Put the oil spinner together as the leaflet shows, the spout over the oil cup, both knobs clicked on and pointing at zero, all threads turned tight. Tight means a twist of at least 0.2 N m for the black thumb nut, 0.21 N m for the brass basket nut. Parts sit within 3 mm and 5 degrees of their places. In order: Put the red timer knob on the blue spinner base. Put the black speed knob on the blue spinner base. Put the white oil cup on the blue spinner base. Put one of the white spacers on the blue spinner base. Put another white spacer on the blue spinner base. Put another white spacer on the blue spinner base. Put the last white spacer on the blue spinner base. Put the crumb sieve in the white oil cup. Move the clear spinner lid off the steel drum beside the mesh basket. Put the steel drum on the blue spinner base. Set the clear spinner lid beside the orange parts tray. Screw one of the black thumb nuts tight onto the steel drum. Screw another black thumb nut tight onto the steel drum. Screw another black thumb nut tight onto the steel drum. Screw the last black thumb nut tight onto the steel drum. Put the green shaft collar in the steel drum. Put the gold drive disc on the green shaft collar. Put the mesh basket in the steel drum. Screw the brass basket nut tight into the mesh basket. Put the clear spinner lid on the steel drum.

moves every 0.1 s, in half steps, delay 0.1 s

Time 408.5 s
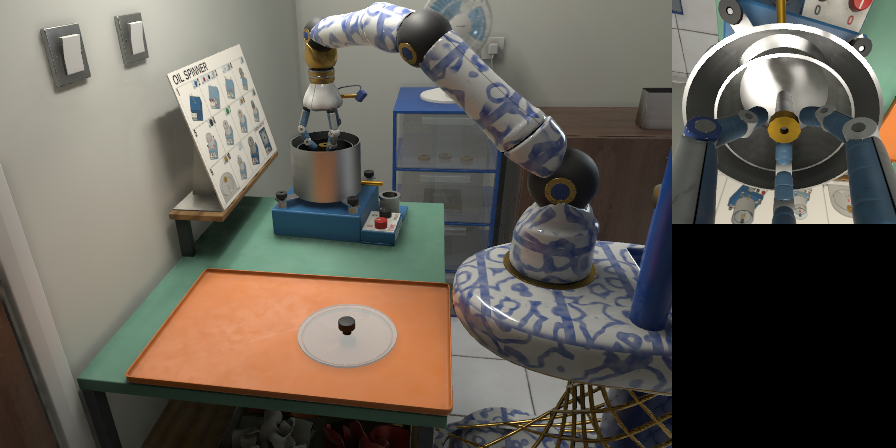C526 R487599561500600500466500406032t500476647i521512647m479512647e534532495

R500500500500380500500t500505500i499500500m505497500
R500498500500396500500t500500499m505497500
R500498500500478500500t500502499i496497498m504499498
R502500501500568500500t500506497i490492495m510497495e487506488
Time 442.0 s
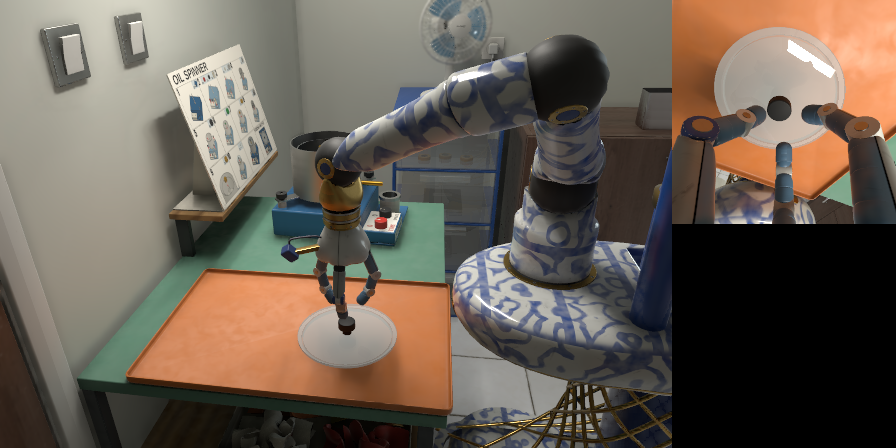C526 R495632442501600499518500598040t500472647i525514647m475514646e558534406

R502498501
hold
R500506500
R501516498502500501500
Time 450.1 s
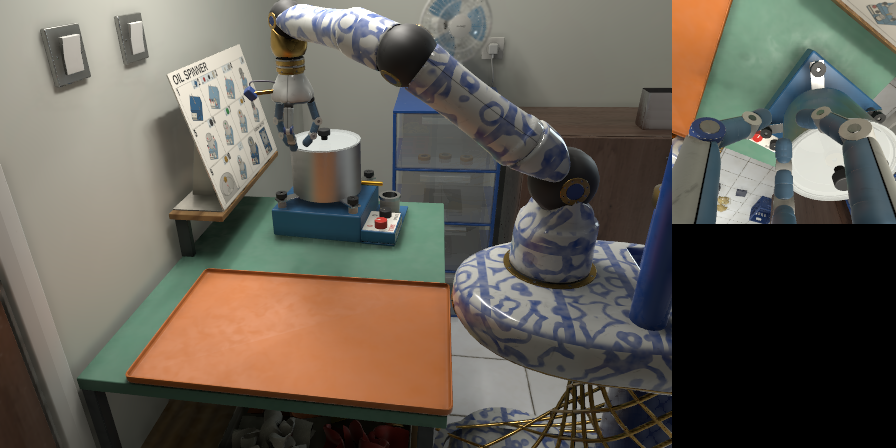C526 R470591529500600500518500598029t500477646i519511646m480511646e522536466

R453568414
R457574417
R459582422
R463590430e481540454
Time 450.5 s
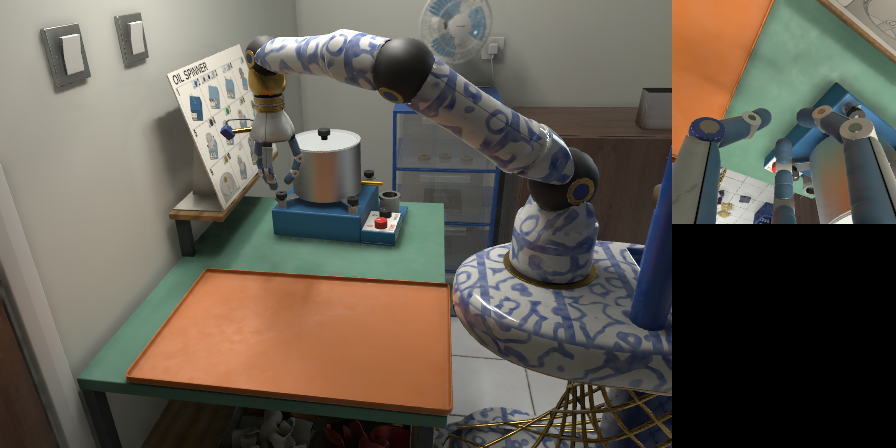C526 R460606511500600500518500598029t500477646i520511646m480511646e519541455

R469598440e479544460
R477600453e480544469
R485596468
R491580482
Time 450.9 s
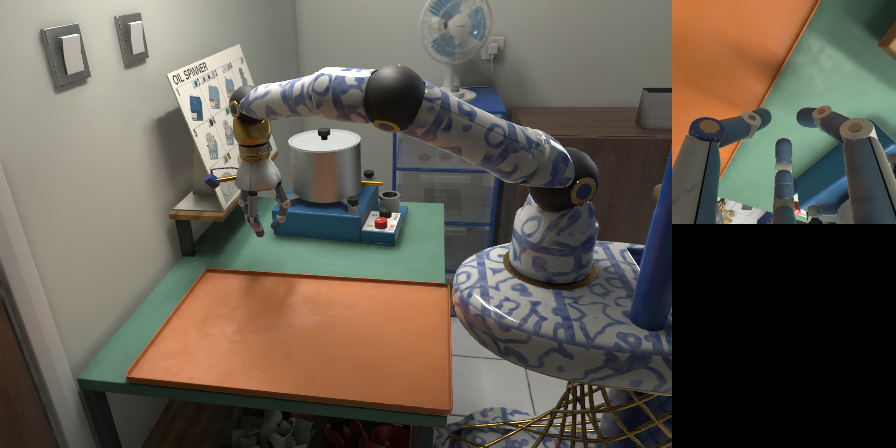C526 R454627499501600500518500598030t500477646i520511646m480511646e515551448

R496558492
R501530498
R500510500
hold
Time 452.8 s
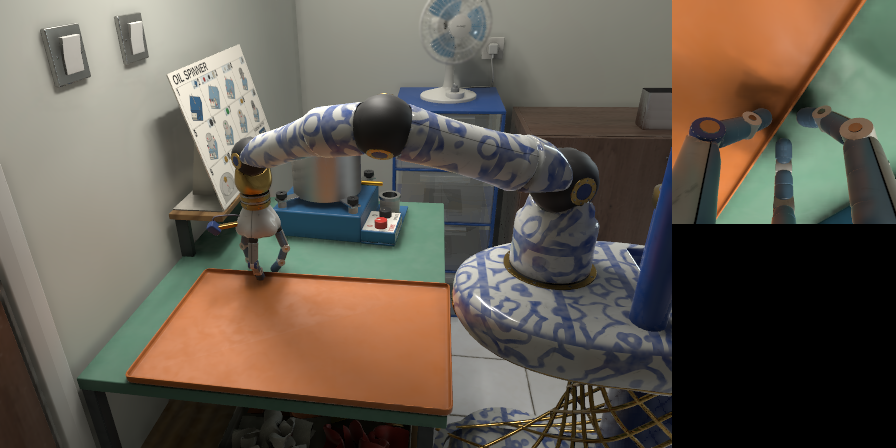C526 R452645498500600500519500598029t500477647i520511646m480511646e512557448

R497498518
R494500527t500501500
R492500533e491516522
R491500535
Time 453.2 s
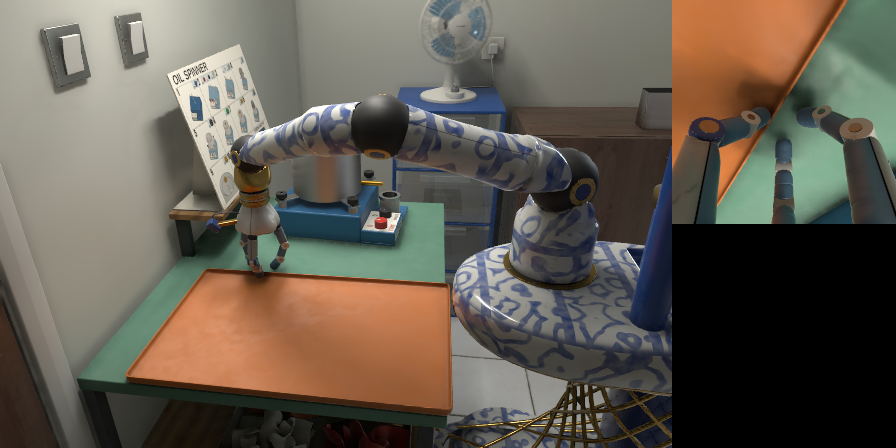C526 R452645501500600500519500598032t500473648i520511646m480511646e510559452

R491500535t500505498
R493500529
R495500522t500505498
R496498511
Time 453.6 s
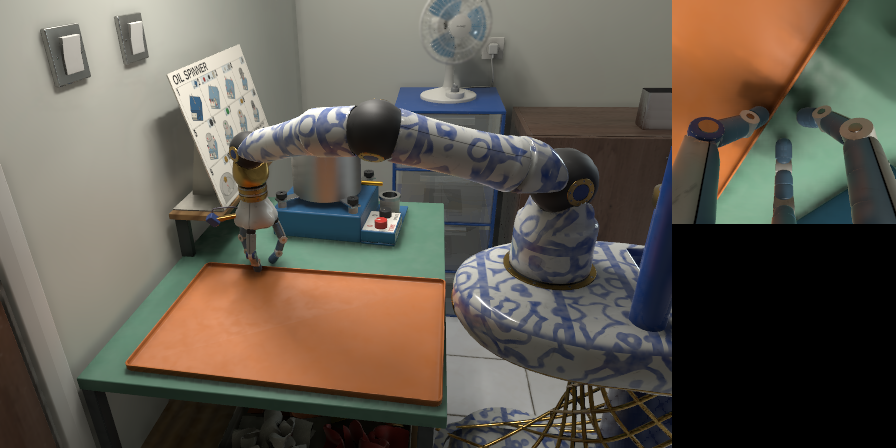C526 R450645508500600500519500598031t500475647i520511646m480511646e509561457

Rt500505498
R499496497
R499492491t500505498
R499478491
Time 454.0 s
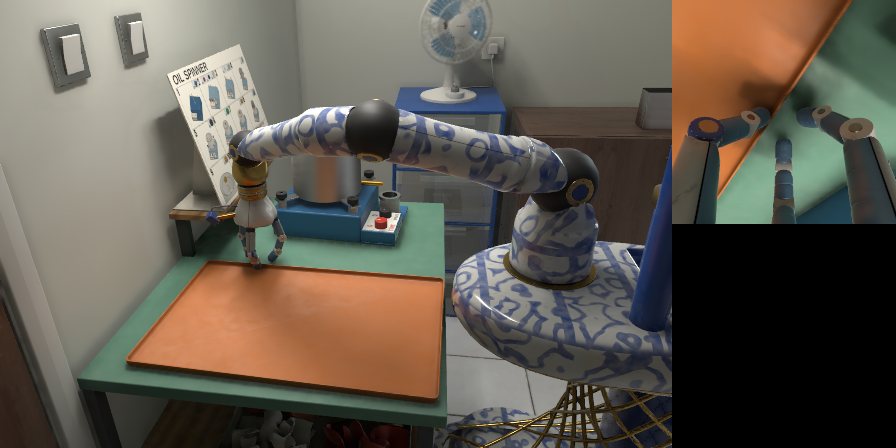C526 R450645508500600500519500598029t500478646i520511646m480511646e509561456

R499468496t500501500
R500476500t500498501
Rt500497501
hold
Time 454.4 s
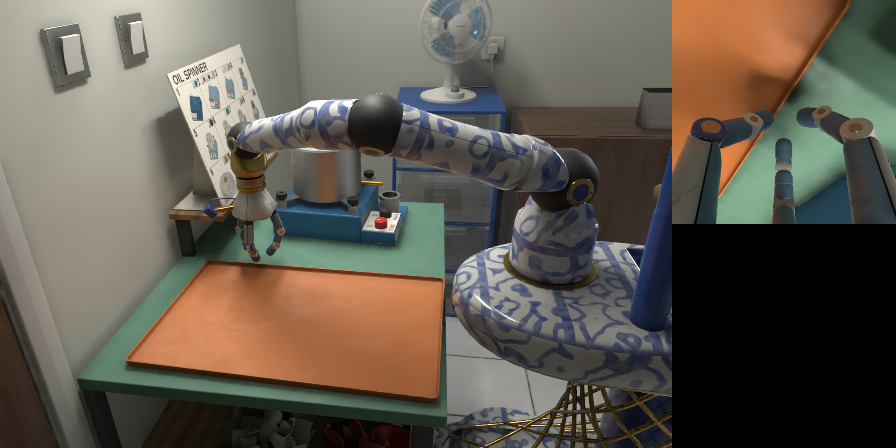C526 R450640507500600500519500598028t500479646i520511646m480511646e510559456

hold
R505488497
R514476496
R533474489500504500500
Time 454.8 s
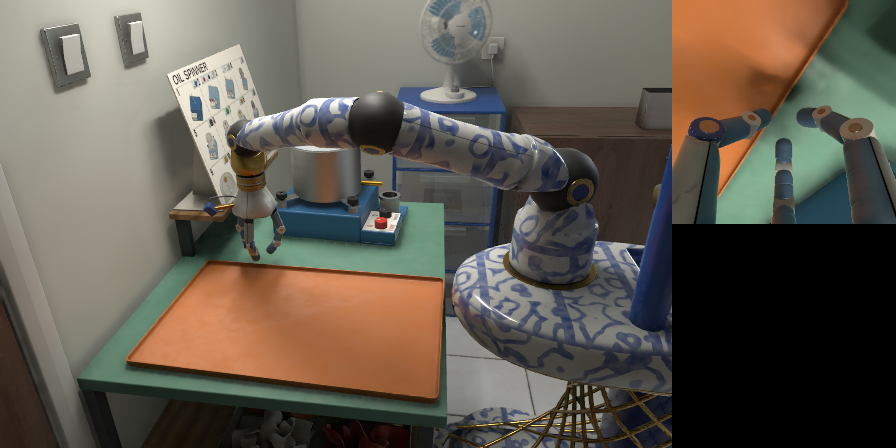C526 R451638507500600500519500598030t500477646i520511646m480511646e511557455

R549482484500506500500
R543498484e515476465
R526512491
R511514497
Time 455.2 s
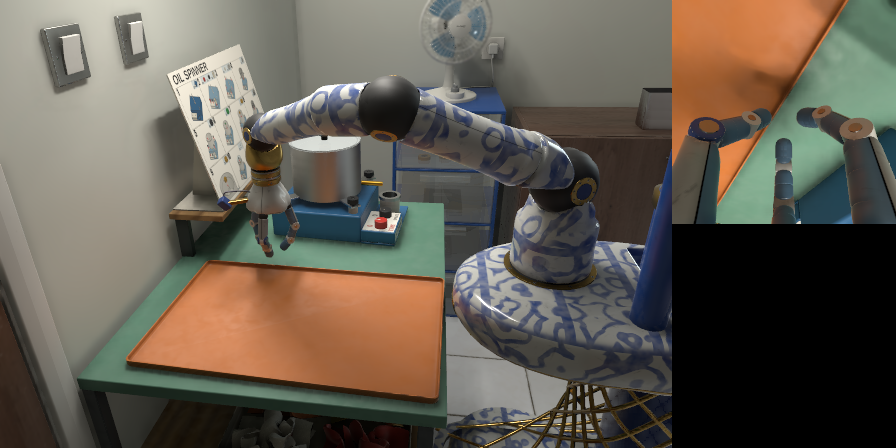C526 R459637504499600500522500598030t500477646i520511646m480511646e514551449

hold
hold
hold
R497510501500502500500
R495520503500504500500
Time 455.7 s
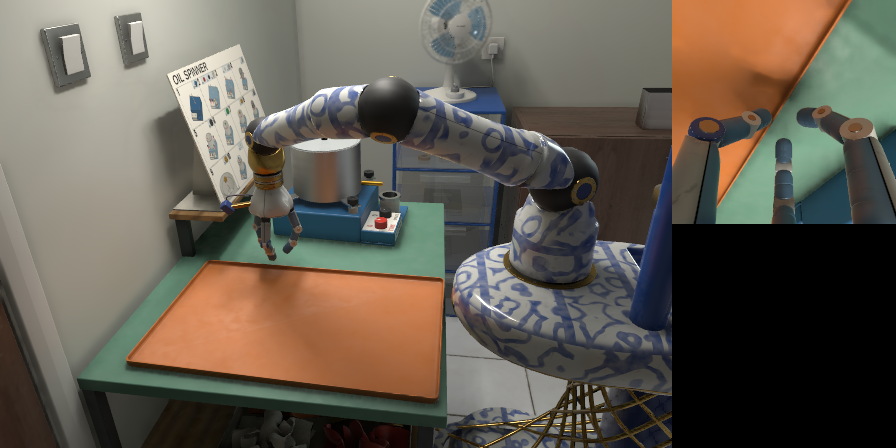C526 R459638504500600500522500598030t500477646i520511646m480511646e514552449

R495530503
R497534501
R498528499
R500520500
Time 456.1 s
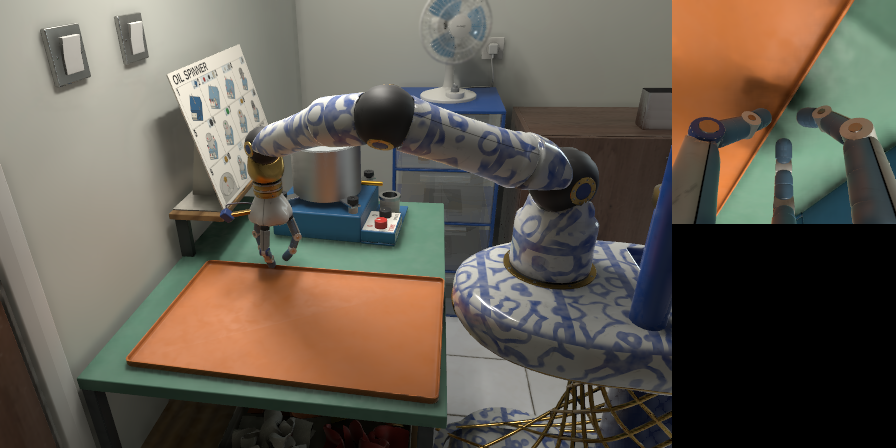C526 R458644504500600500523500597030t500477646i520511646m480511646e512555450

R500512500
hold
R501504503t500499501
hold
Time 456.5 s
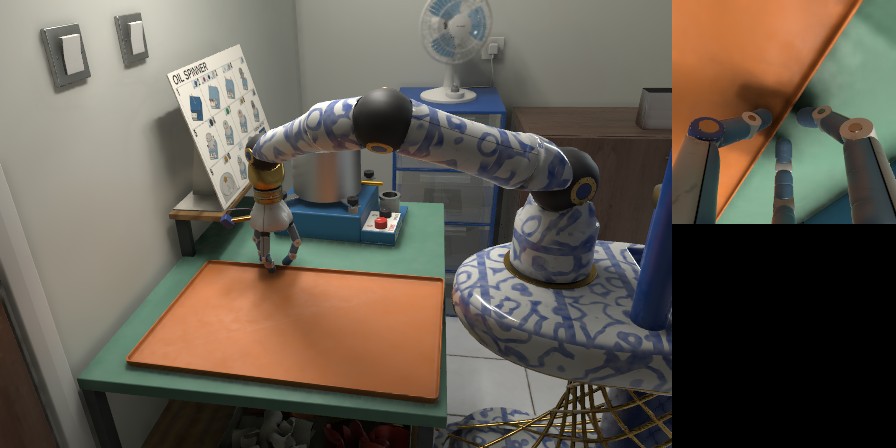C526 R458646504500600500523500597029t500478646i520511646m480511646e512556450

hold
R500500500t500499501
R501498503
R499498510t500499501
R498498518t500499501
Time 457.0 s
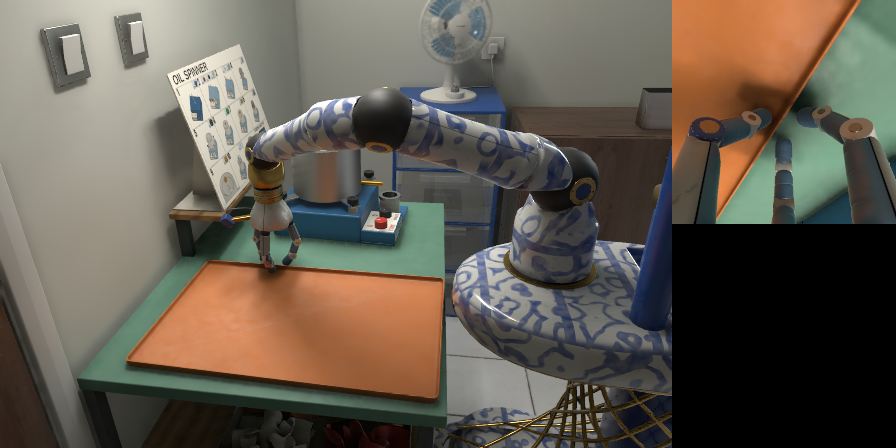C526 R458645505500600500523500597030t500477647i520511646m480511646e512556451

R497498522
R496500520t500501500
R498500514
Rt500505498
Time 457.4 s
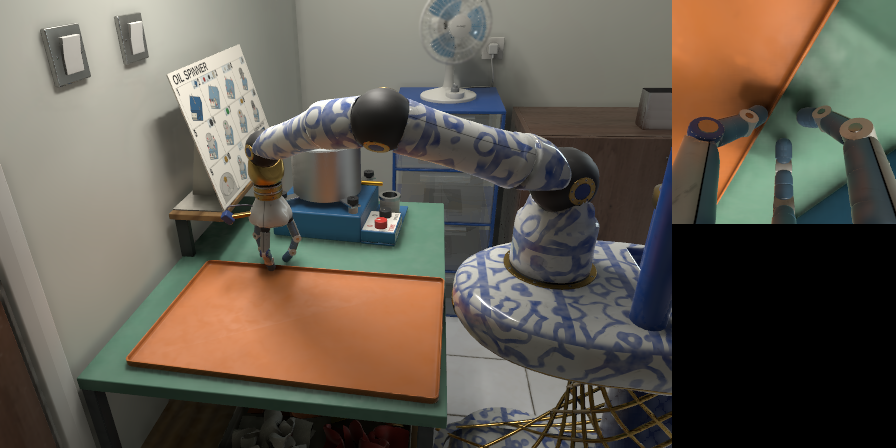C526 R458645508500600500523500597033t500473648i520511646m480511646e511556453

R499498497t500505498
R497494491t500506498
R498480493t500506498
R499468497t500505498
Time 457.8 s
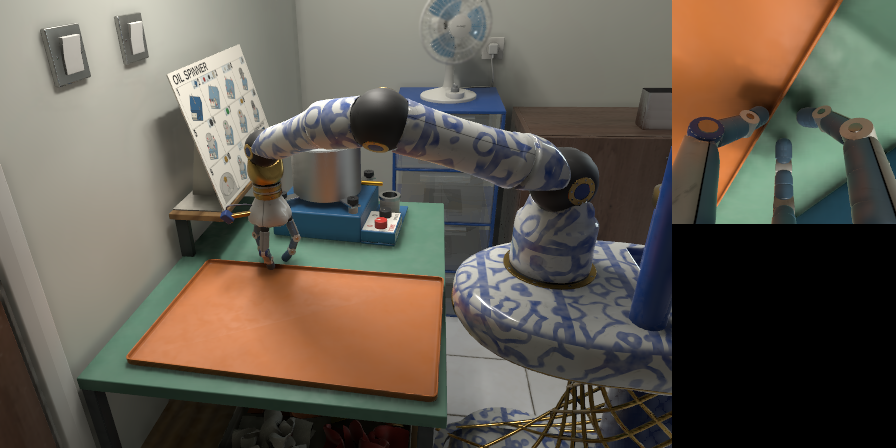C526 R457644508500600500523500597030t500477647i520511646m480511646e512555453

R500474500t500501500
Rt500498500e499502496
Rt500497501
hold
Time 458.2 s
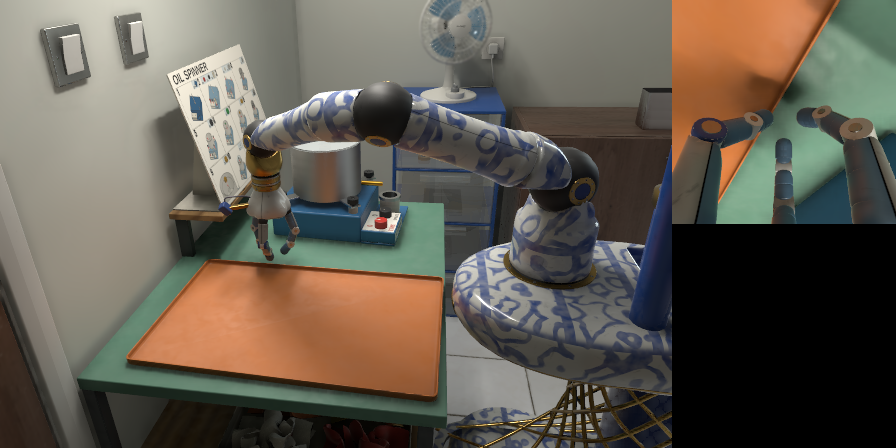C526 R457640508500600500523500597029t500478646i520511646m480511646e512554452

R500498500
R501484496
R504472493
R505482491
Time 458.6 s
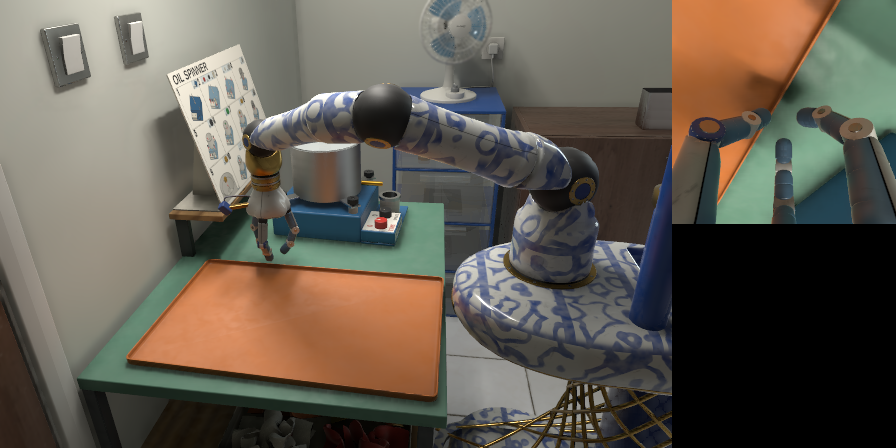C526 R457638507500600500523500597030t500477647i520511646m480511646e513553451

R505500491
R502508494
hold
hold
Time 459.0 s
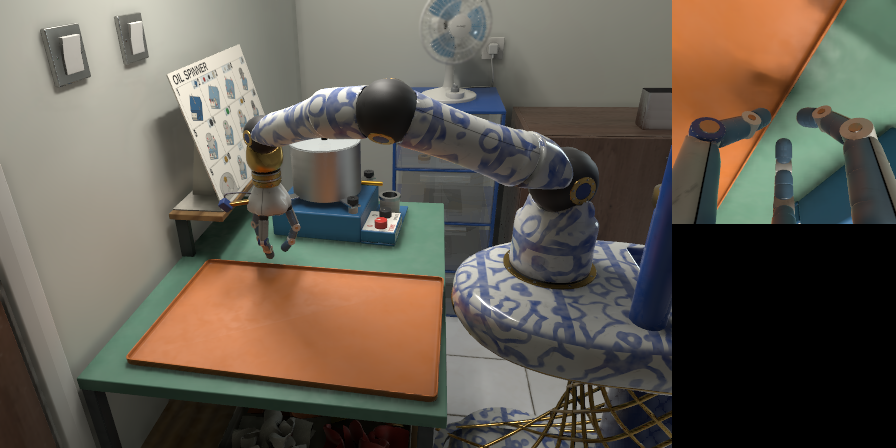C526 R458638506500600500523500597030t500477647i520511646m480511646e513552450

hold
R502510501
R504522499
R503530499
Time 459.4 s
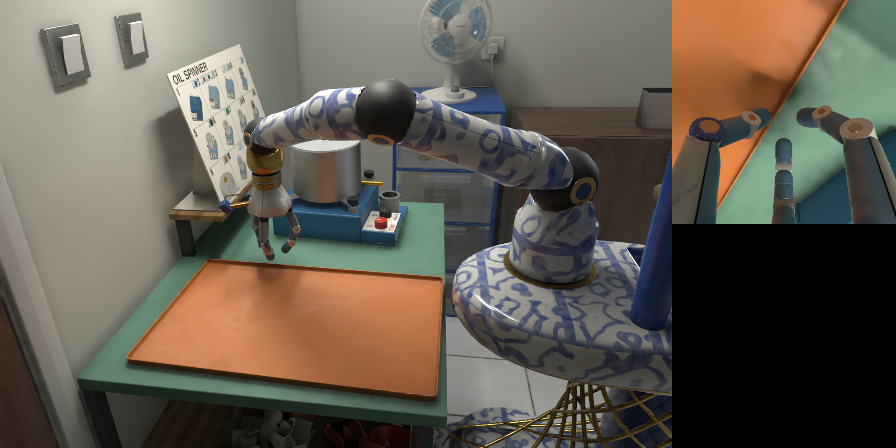C526 R458640505500600500523500597030t500477647i520511646m480511646e513553450

R500532500
R500528500
R500522500
R500512500
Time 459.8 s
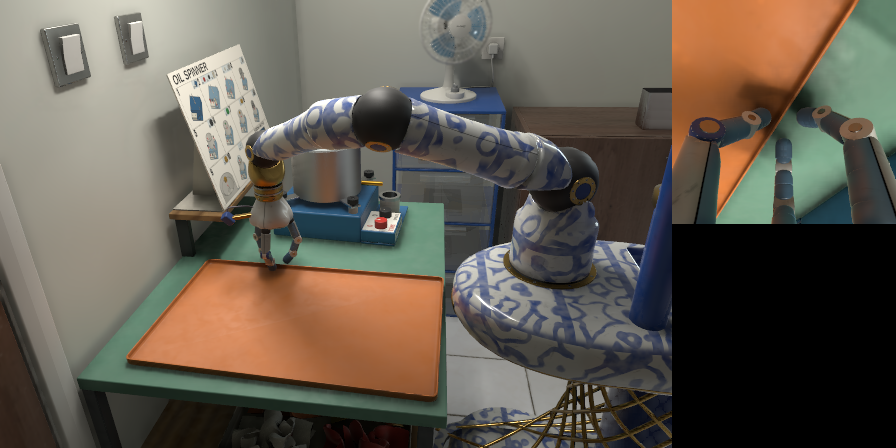C526 R458646505500600500523500597029t500477646i520511646m480511646e512556450

hold
hold
R502500501
R501496503
R499496510
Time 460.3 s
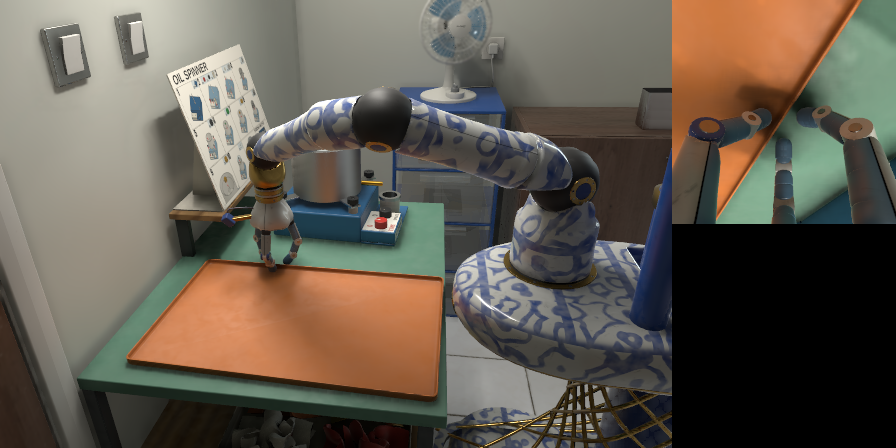C526 R459646505500600500523500597030t500477646i520511646m480511646e512555451

R498498518
R497500522
R498498520
R498498514t500503499
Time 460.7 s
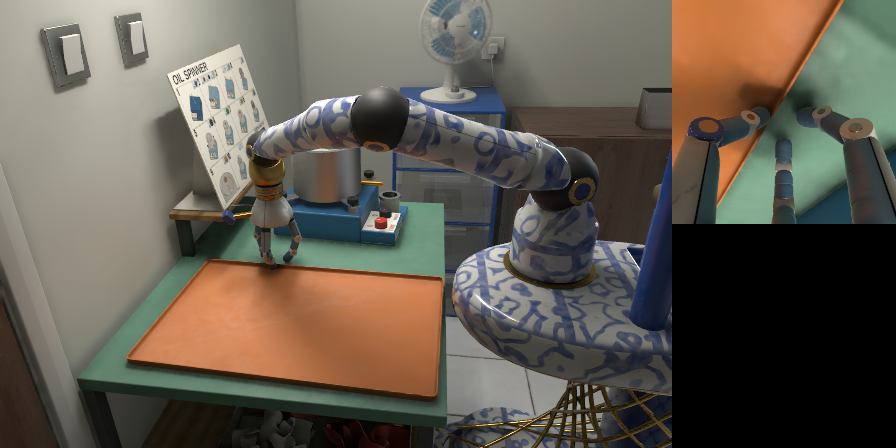C526 R458645509500600500523500597032t500473648i520511646m480511646e511556454

hold
R497498495t500505498
R497492491t500506498
R498478493
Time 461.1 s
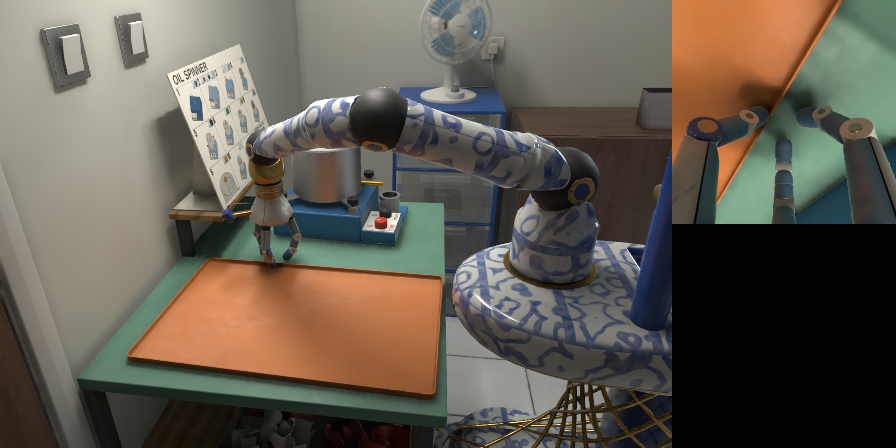C526 R458645509500600500523500597030t500476647i520511646m480511646e511556453

R501468498e504492493
R500476500t500499500e504496495
Rt500498501
hold
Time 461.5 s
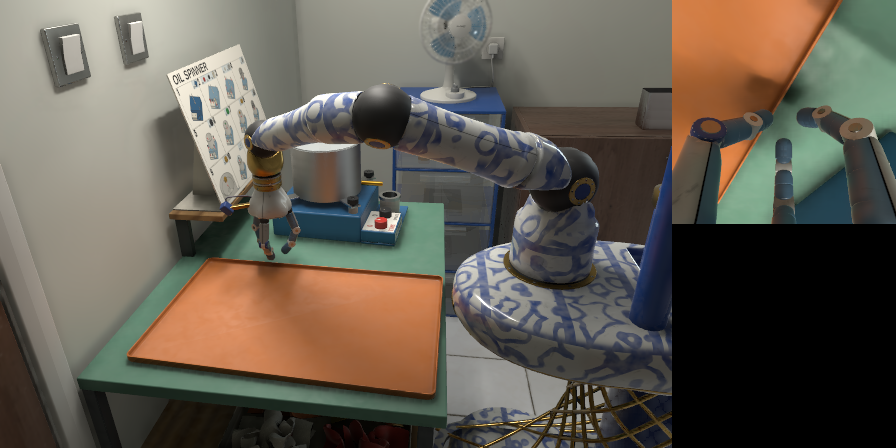C526 R457640509500600500523500597029t500479646i520511646m480511646e512555453

R502500501
R503498497t500496500i503502500m497502500
R513494485500498500500t500491500i508505500m493505500
R526488470500494500500t500486500i512507500m488507500
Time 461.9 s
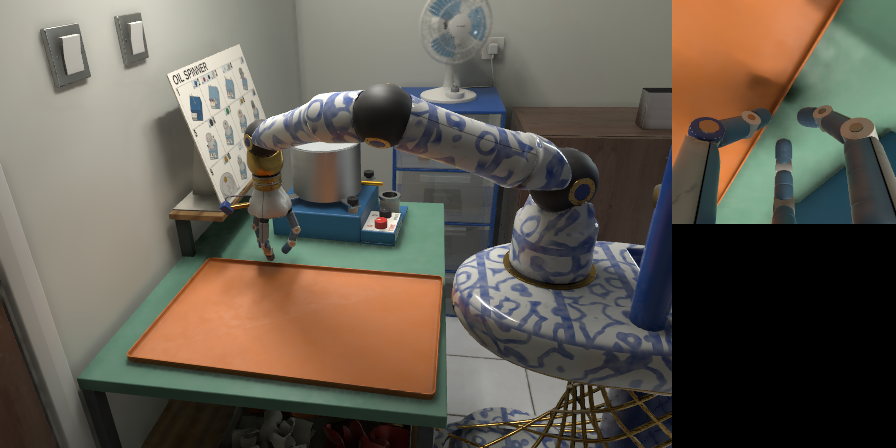C526 R459640507500600500523500597036t500473647i523513646m477513646e513553451

R545484449500490500500t500484500i514508500m485508500
R563486434500486500500t500483500i516509500m484509500
R573490420500484500500t500482500i516509500m484509500
R578492411500482500500t500484500i515509500m485509500e565446426
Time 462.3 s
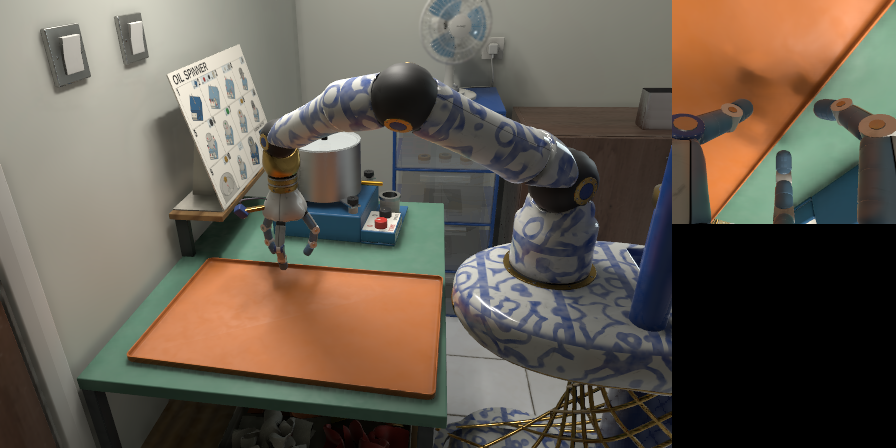C526 R470637494498600500514500599077t500452647i540523647m460523647e522542439

R581494408502482501500m490506500
R582494411503482499500
R582494411501482498500
R581496410501482498500e586456453
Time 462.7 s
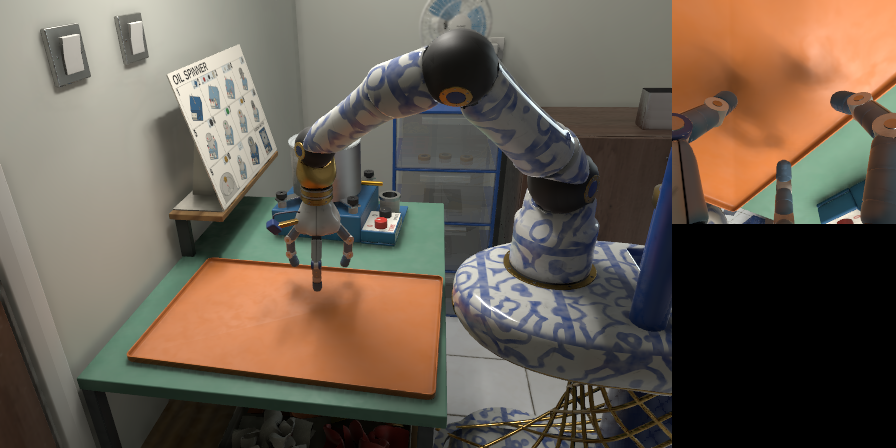C526 R487636475497600501500499600099t500443647i550529647m450529647e539531426

R581496408501482498500e588460458
R581496408500482500500e592462466
R581498410500482500500e596466474
R581500410501482498500e596472480
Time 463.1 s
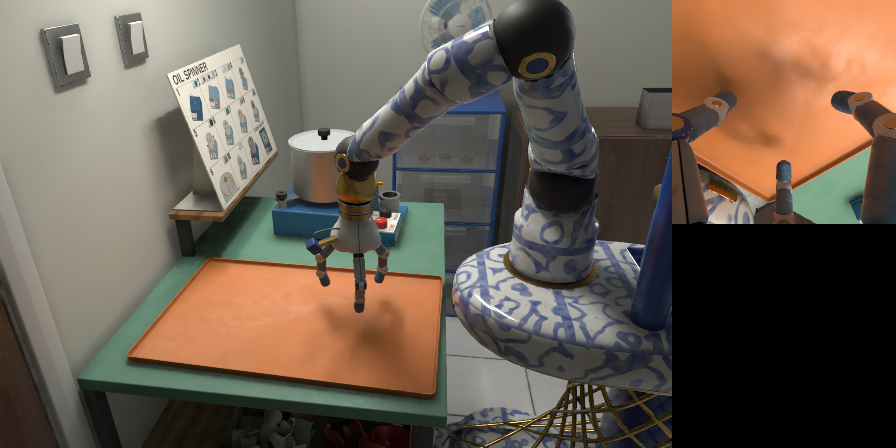C526 R504636456496600501487499599099t500442647i550529647m450529647e559522419

R581502410501482498500e597476486
R582506411500482500500e593480489
R577510415500484500500
R570514423500484500500
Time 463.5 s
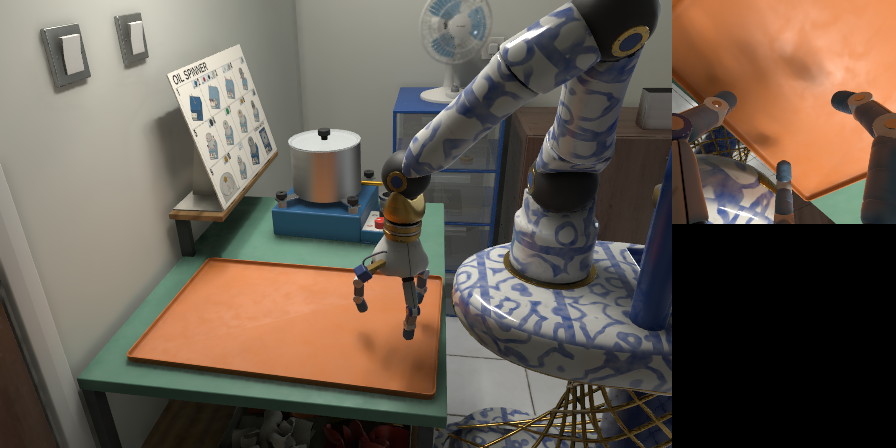C526 R521637437495600501475497597099t500442647i550529647m450529647e579518416

R554520441500488500500
R535524463499492497500
R516524482
R506522494
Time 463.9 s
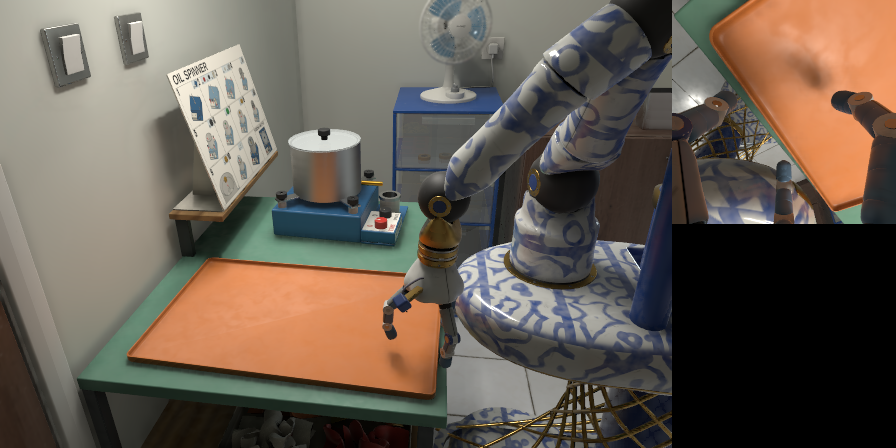C526 R529642428496600502468497595099t500442647i550529647m450529647e585518415

R500520500
R497518501
R499510502
hold
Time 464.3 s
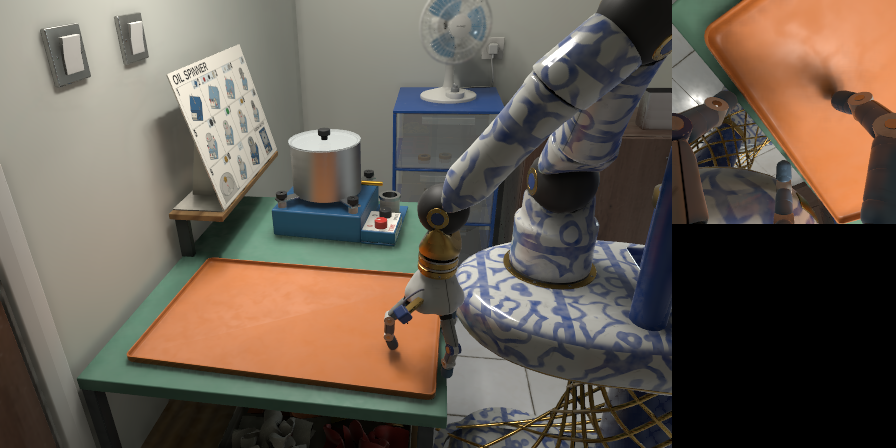C526 R529645428496600501468498595099t500442647i550529647m450529647e581520413

R500500500
hold
R498500499
R491500501
R482500503
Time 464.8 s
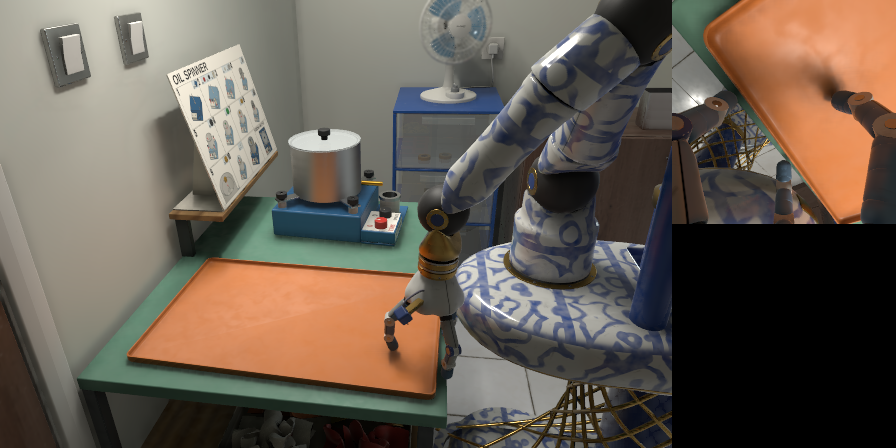C526 R529645428496600501468498595099t500442647i550529647m450529647e581520413

R472500504
R467498504
R463498505m503502500
R465500504
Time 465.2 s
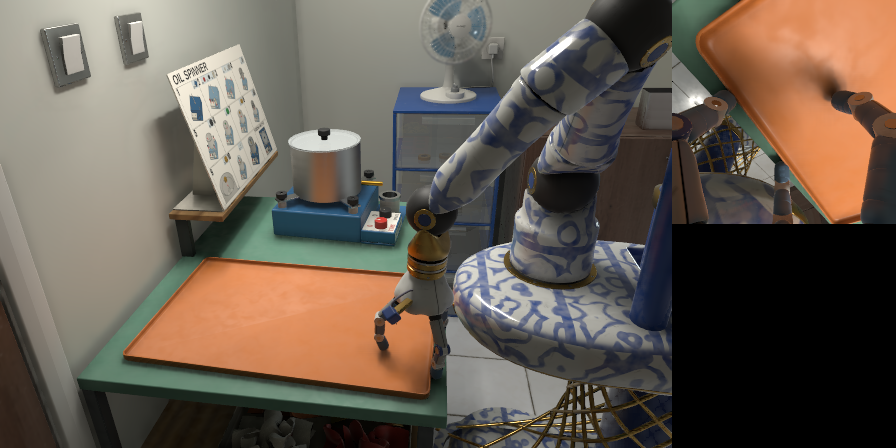C526 R523645429496600501468498595101t500442647i550529647m447527647e576522411

R472500504m504503500e487512490
R480500502
R489498503m505503500
hold
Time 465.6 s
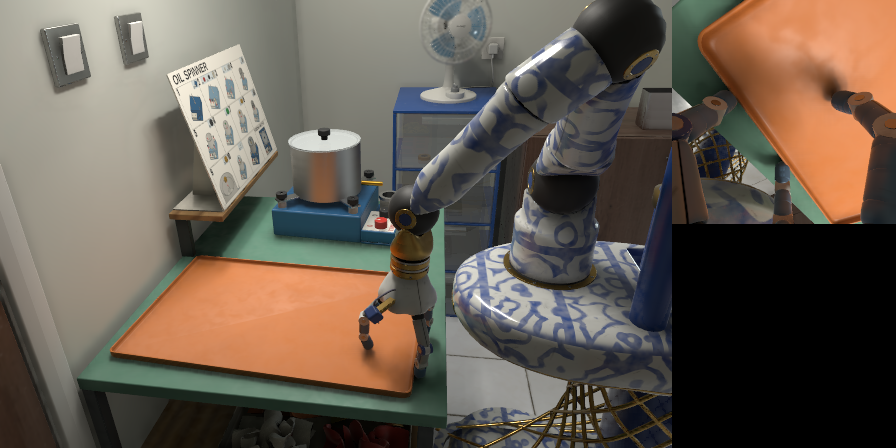C526 R518645429496600501469498595101t500442647i550529647m448528647e573524410

Rm505502500
R500500500m505502500
Rm505502500
Rm506502500e490486520
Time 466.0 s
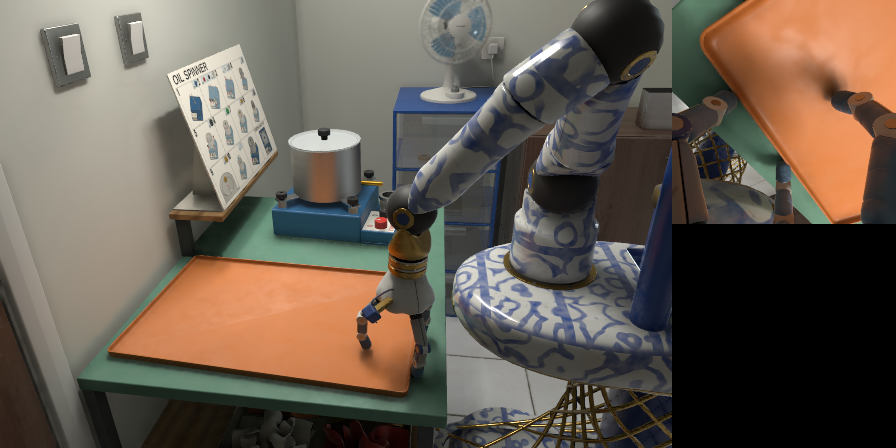C526 R518645429496600501469498595100t500442647i550529647m449529646e573524410

Re481472540
Re479470548
R500492500e488472545
R507480498e508474536
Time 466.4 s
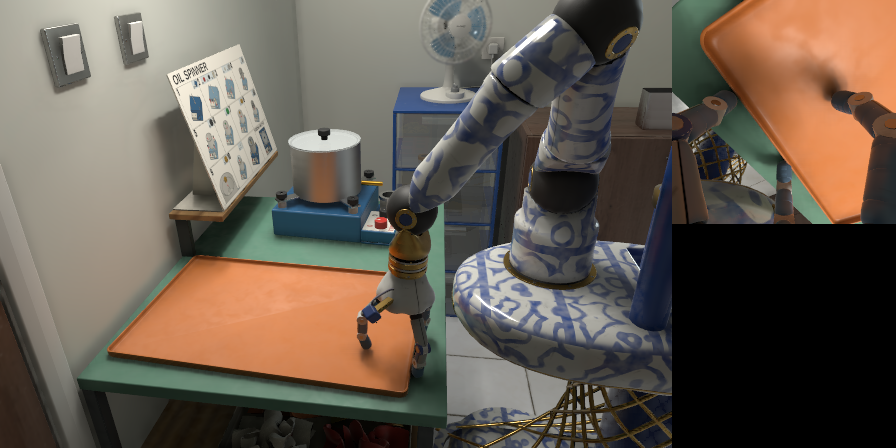C526 R518645429496600501469498595099t500442647i550529647m450529646e570518419

R509462499
R507440498m501500500
R503422499m497498500
R500408500m496498500
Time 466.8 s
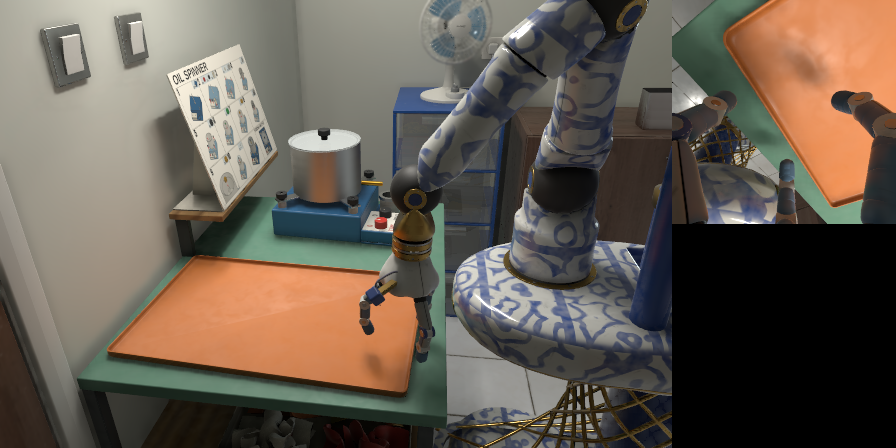C526 R519633429496600501468498595098t500442647i550529647m453530647e578512427

R500412500502500501500
R500428500e542482540
R500454500
R500480500
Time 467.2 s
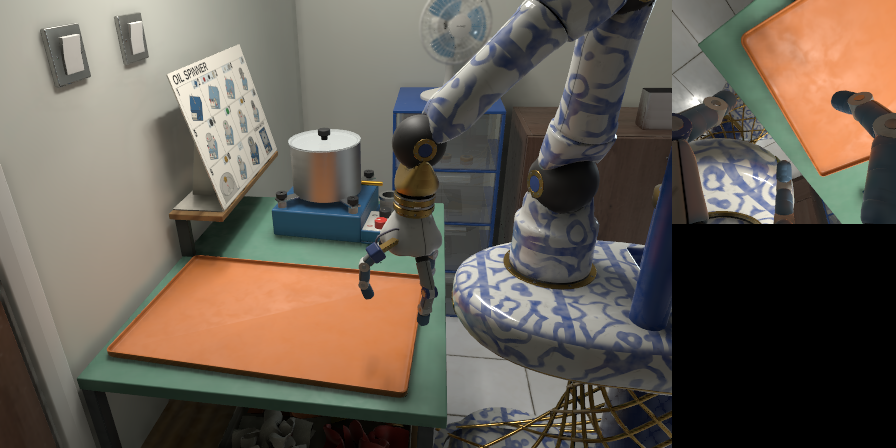C526 R519618429495600501468498595099t500442647i550529647m450529647e587507436

hold
hold
hold
hold
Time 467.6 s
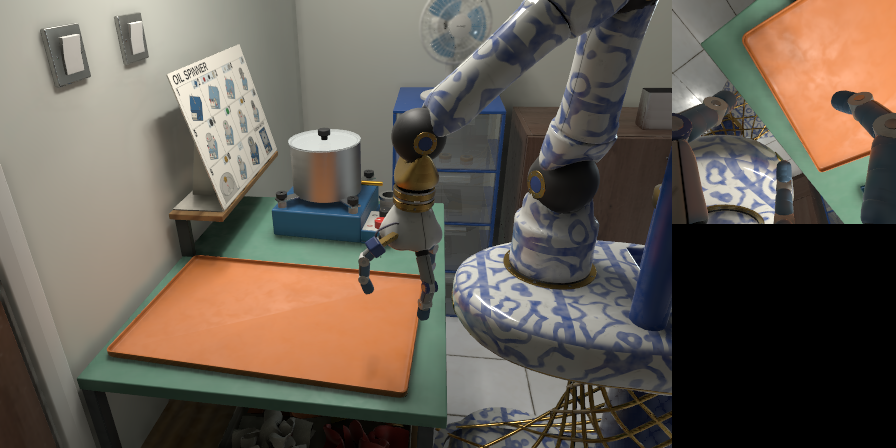C526 R519618429496600501468497595099t500442647i550529647m450529647e587507436

hold
hold
hold
hold
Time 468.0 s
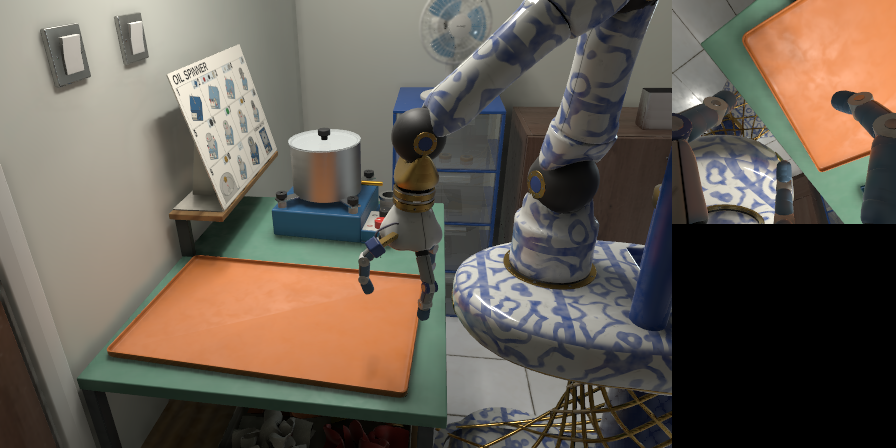C526 R519618429496600501468497595099t500442647i550529647m450529647e587507436

hold
hold
hold
hold
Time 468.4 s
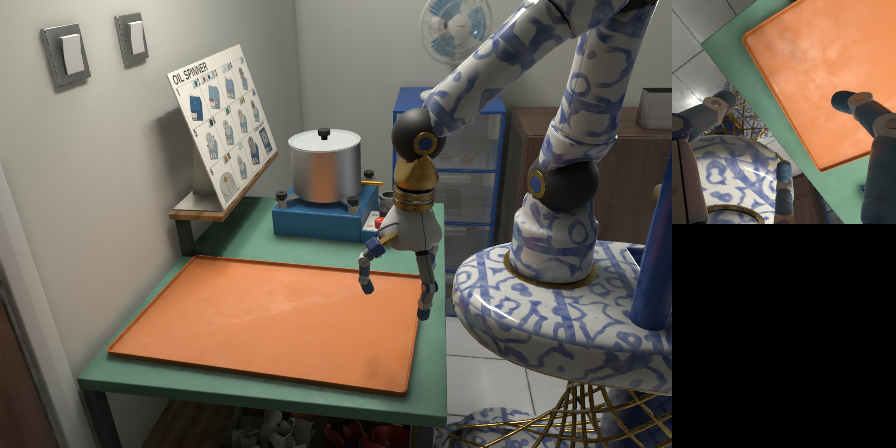C526 R519618429496600501468497595099t500442647i550529647m450529647e587507436

done
